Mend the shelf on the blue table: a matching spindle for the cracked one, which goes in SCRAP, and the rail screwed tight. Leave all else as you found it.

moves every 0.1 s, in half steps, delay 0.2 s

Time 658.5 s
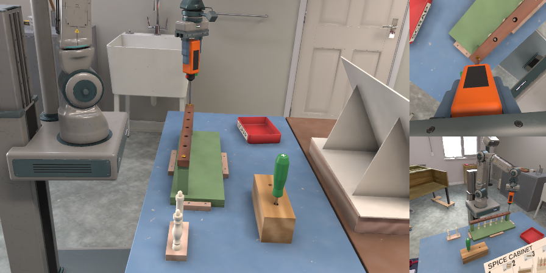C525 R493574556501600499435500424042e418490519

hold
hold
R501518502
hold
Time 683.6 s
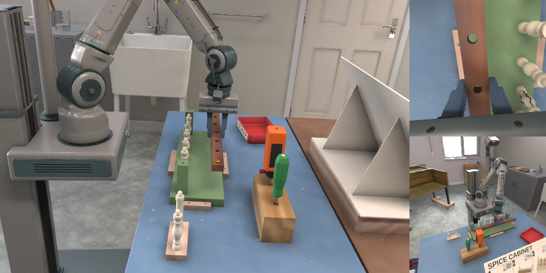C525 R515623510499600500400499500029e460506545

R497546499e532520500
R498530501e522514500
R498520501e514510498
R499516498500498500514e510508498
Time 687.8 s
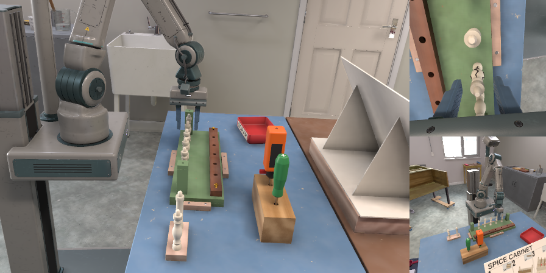C525 R493619526500600500400500499028e436496542

hold
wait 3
R500498500500454500500
R500498500500408500500
R502498499502384499500
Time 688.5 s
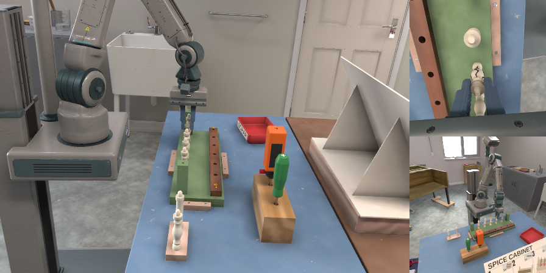C525 R493619526500600500400500497017e436496541

R500498500502382499500
R500496500500382500500
R501496502500382500500
R501496502500382500500
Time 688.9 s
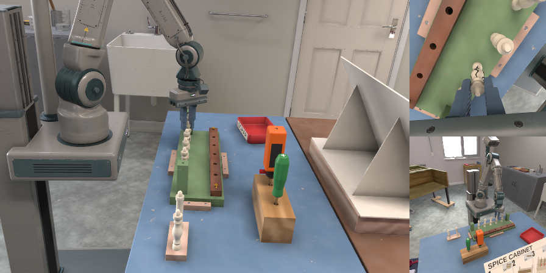C525 R493619525500600500433500426017e436494533

R501496502502382499500
R501496502502384499500
R501498502502384499500e498498490
R501498502502382499500
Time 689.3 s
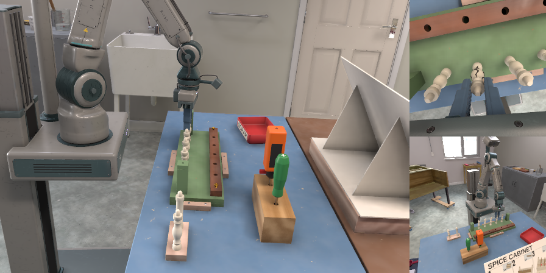C525 R493619525500600499510499401017e436493529

R500498504502382499500
R499496503502382499500
R499496503503390501500
R499496503503428501500
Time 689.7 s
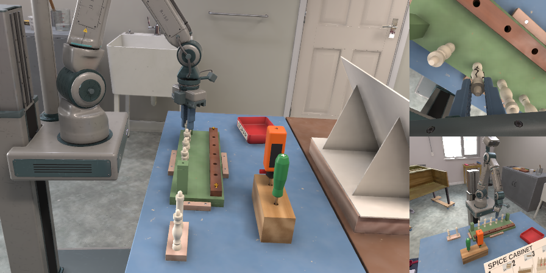C525 R493619525500600499580499440017e435493527

R499498503
hold
hold
R499498503503546501500
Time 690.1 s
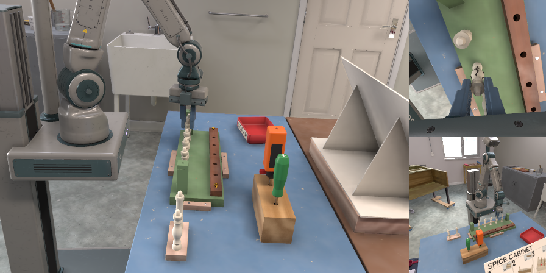C525 R493618525500600499598500479017e435493526

R499498503503594501500
R499496503502618499500
R499496503502620499500
R499496503504620499500e496500512
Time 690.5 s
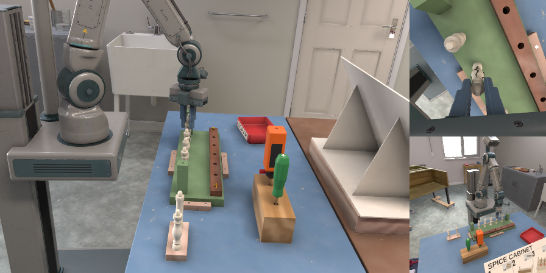C525 R493618525500600499582500442017e435493527

R501496502504620499500
R501496504502620499500
R501496502502620499500
R501496502504618499500
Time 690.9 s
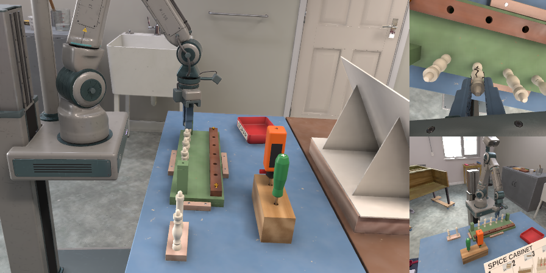C525 R493618525500600499512499401017e435493530

R501496502504618499500
R501496502502618499500
R501496502502618499500e493504520
R500496500502618499500
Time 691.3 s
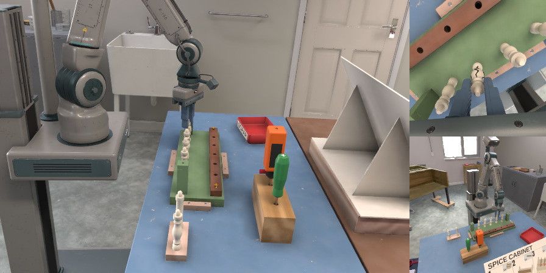C525 R493617525500600500434500425017e434493532

R500496500500610500500
R499496498500572500500
hold
hold
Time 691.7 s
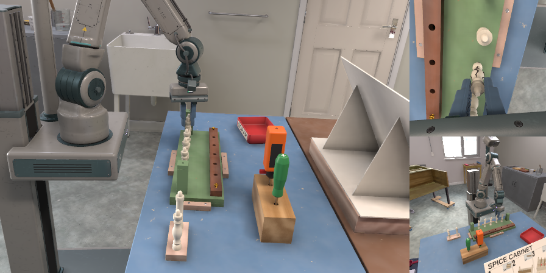C525 R493616526500600500400500494017e433494536

R500500500500500500500
hold
R500498500
R500484500
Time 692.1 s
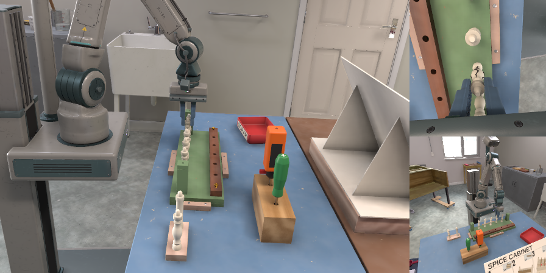C525 R493616526500600500400500500017e433494536

R504466500
R520442507504498500500
R542428513512498502500
R567426522516496502500
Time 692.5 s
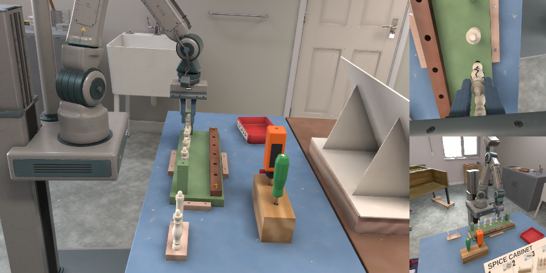C525 R493612526500600501400500499017e429492530

R583434529520496503500
R593448544522494502500
R595466554527494502500
R592492567527494502500
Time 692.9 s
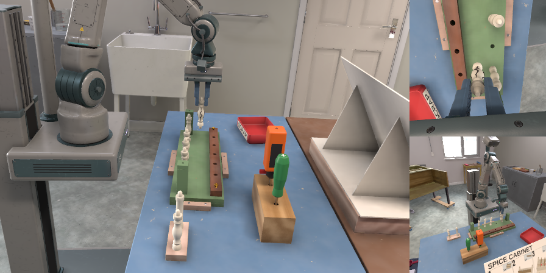C525 R508597531499599513400499497017e435494536

R585514578524494501500e587546555
R579528584524494501500
R576534586524496501500
R575538584524496501500
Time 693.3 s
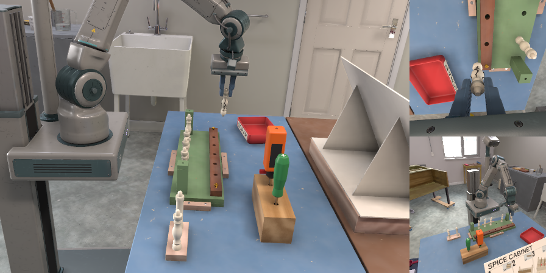C525 R526596545496596529400498492017e453503547

R575536584523496499500
R573536585522496500500
R572534581522496500500
R561530570520496501500
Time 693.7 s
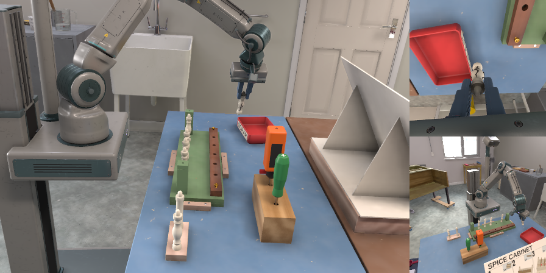C525 R542603562494589544401499488017e469515551

R551524557515498500500e548550511
R535516540511500500500
R522510528509500501500
R510504513
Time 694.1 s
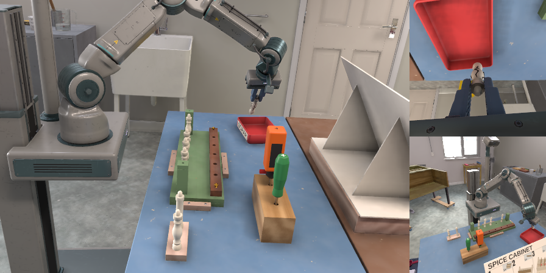C525 R554609575492583555401500485017e479525553

hold
hold
hold
R502516499500500500508
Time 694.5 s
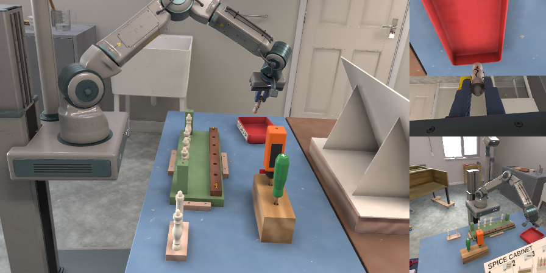C525 R556610578491582557401500485017e481527553

R504532499
R506550498500500500508
R507556497
R506550498
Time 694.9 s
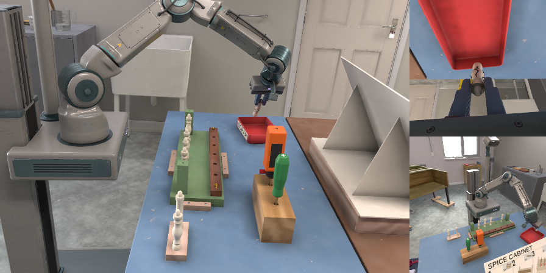C525 R557615578491582557401500485018e483529553

R505538496
R501526493
R502524488
R503526480
